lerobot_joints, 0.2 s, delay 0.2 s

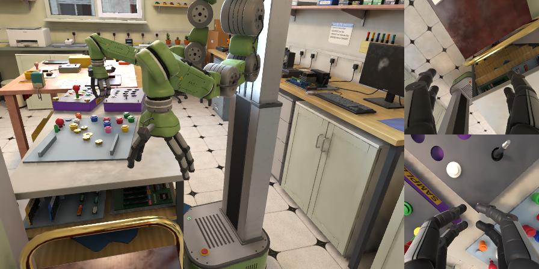R joints 23 6 64 35 131 133 -11, 536 -393 87, 0 -1 -100, -49 87 -1, 16, tips 18 -16 147, 18 15 147, -18 15 146, -18 -15 147. L joints 38 -13 85 42 119 150 -138, 417 462 138, 0 0 -100, 79 -62 0, 126, tips 18 74 147, 18 -74 147, -18 -74 147, -18 74 147. Torso joints 748. Base. Camera 536 1050 494, -33 -85 -41, -94 35 3
{"right_j1.pos": 23.1, "right_j2.pos": 6.2, "right_j3.pos": 64.0, "right_j4.pos": 35.1, "right_j5.pos": 130.9, "right_j6.pos": 132.6, "right_j7.pos": -11.4, "right_grip.pos": 12, "right_thumb_x.pos": 18.2, "right_thumb_y.pos": -16.3, "right_thumb_z.pos": 146.9, "right_index_x.pos": 18.4, "right_index_y.pos": 15.4, "right_index_z.pos": 146.6, "right_middle_x.pos": -18.4, "right_middle_y.pos": 15.4, "right_middle_z.pos": 146.4, "right_ring_x.pos": -18.4, "right_ring_y.pos": -15.3, "right_ring_z.pos": 146.5, "left_j1.pos": 38.5, "left_j2.pos": -13.4, "left_j3.pos": 85.2, "left_j4.pos": 41.7, "left_j5.pos": 118.6, "left_j6.pos": 149.7, "left_j7.pos": -138.0, "left_grip.pos": 100, "left_thumb_x.pos": 18.4, "left_thumb_y.pos": 74.0, "left_thumb_z.pos": 146.6, "left_index_x.pos": 18.4, "left_index_y.pos": -74.1, "left_index_z.pos": 146.5, "left_middle_x.pos": -18.4, "left_middle_y.pos": -74.1, "left_middle_z.pos": 146.5, "left_ring_x.pos": -18.4, "left_ring_y.pos": 74.1, "left_ring_z.pos": 146.5, "t1.pos": 747.9, "forward.pos": 0.0, "left.pos": 0.0, "turn_left.pos": 0.0}

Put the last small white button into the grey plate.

{"right_j1.pos": 11.2, "right_j2.pos": 17.1, "right_j3.pos": 55.8, "right_j4.pos": 28.4, "right_j5.pos": 135.5, "right_j6.pos": 126.1, "right_j7.pos": -4.7, "right_grip.pos": 15, "right_thumb_x.pos": 18.1, "right_thumb_y.pos": -17.7, "right_thumb_z.pos": 147.1, "right_index_x.pos": 18.4, "right_index_y.pos": 17.5, "right_index_z.pos": 146.9, "right_middle_x.pos": -18.4, "right_middle_y.pos": 17.6, "right_middle_z.pos": 146.8, "right_ring_x.pos": -18.4, "right_ring_y.pos": -17.6, "right_ring_z.pos": 146.9, "left_j1.pos": 38.4, "left_j2.pos": -13.1, "left_j3.pos": 85.3, "left_j4.pos": 41.7, "left_j5.pos": 117.7, "left_j6.pos": 150.7, "left_j7.pos": -138.8, "left_grip.pos": 100, "left_thumb_x.pos": 18.4, "left_thumb_y.pos": 74.0, "left_thumb_z.pos": 146.6, "left_index_x.pos": 18.4, "left_index_y.pos": -74.1, "left_index_z.pos": 146.5, "left_middle_x.pos": -18.4, "left_middle_y.pos": -74.1, "left_middle_z.pos": 146.5, "left_ring_x.pos": -18.4, "left_ring_y.pos": 74.1, "left_ring_z.pos": 146.5, "t1.pos": 745.2, "forward.pos": -0.1, "left.pos": 0.1, "turn_left.pos": 0.0}
